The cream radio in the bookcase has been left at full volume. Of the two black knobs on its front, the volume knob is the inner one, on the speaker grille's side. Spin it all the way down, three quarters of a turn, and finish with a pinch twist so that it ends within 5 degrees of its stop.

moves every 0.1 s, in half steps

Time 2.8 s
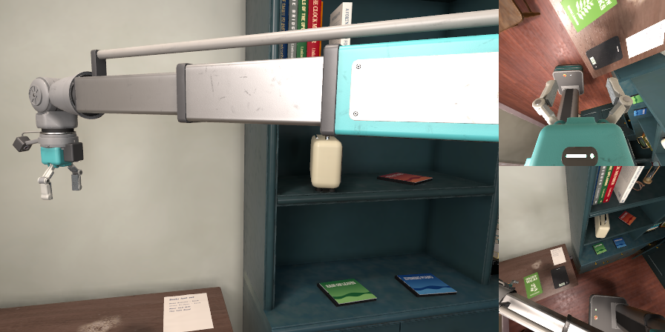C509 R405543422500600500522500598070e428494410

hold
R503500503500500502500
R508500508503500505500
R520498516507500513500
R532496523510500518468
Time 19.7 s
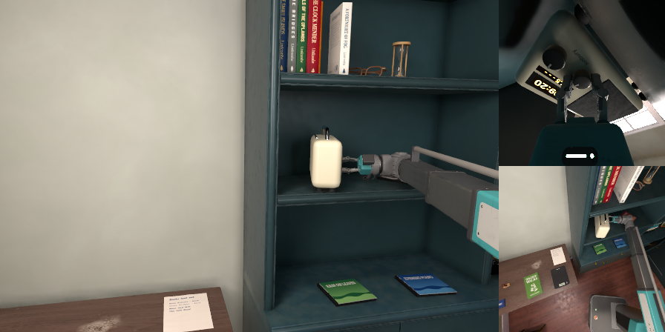C509 R577546546401504516492575435027e623544512

hold
R500502502516498496500
R500502502530496495500
R500502502534496494500
R500502502534498494500
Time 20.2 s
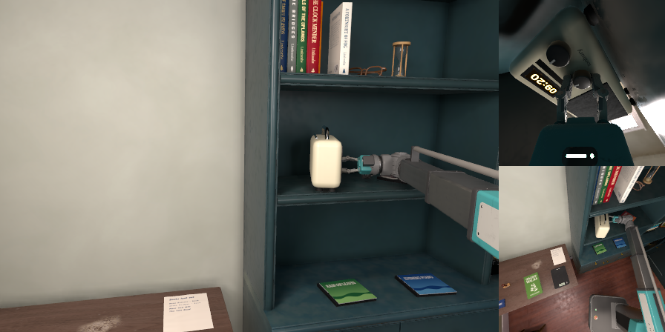C509 R577546546401504516495585447027e623544513

R500502502530498495500
R500502502524498496500
R500502502518498496500
R500502502514500497500
R500502502508500498500
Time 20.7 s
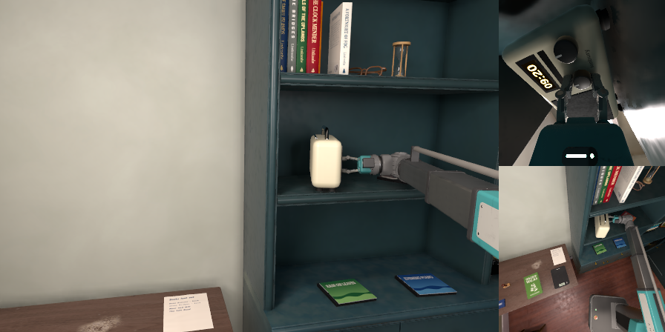C509 R577546546401504516499595468027e623544513

R500502502
hold
hold
R500502502502500500512
hold
hold
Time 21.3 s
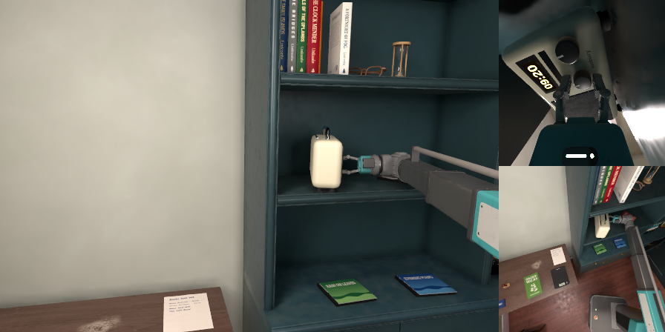C509 R577546546401504516499595469035e623544513

hold
hold
hold
R506500499
R516500496
R533500492
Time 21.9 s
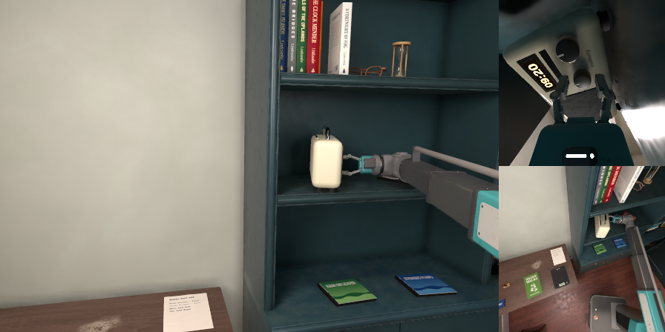C509 R578546546401504516499595469039e624544513

R550500486
R567500472
R582500456
R582500439
R575500427
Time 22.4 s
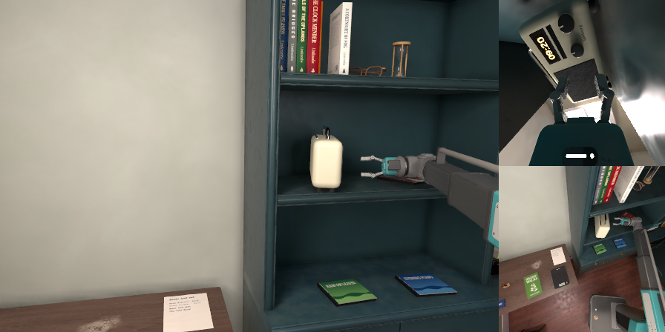C509 R597546536401504516499595469039e640544503

R563500417
R550500410
R539500413500500500531
R529500421
R517502441
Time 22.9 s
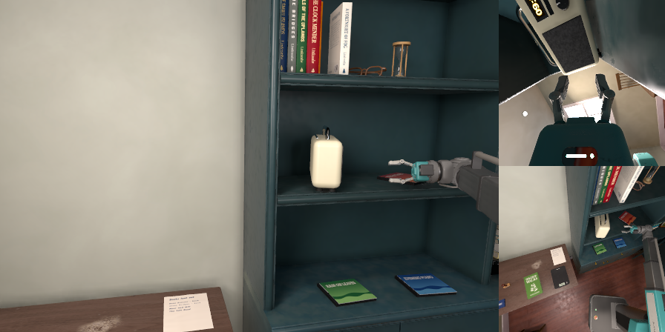C509 R610546513401504516499595469043e651544481

R510502463
R504500481
R501500494
hold
hold
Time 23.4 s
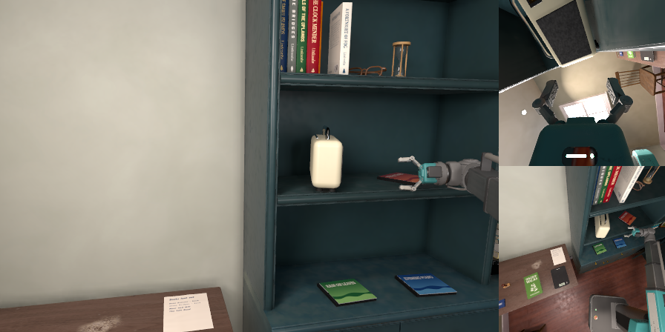C509 R611546508401504516499595469070e652544476

R500500500
hold
hold
hold
hold
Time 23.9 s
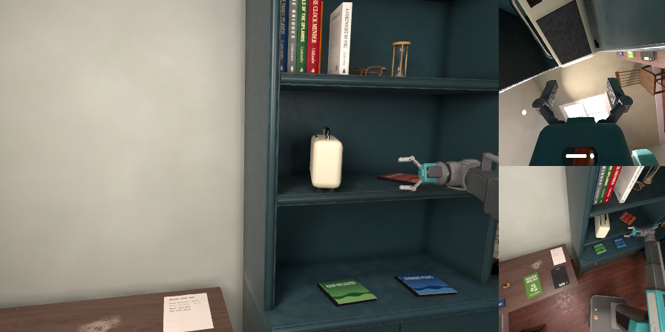C509 R611546508401504516499595469070e652544476

hold
hold
hold
hold
hold
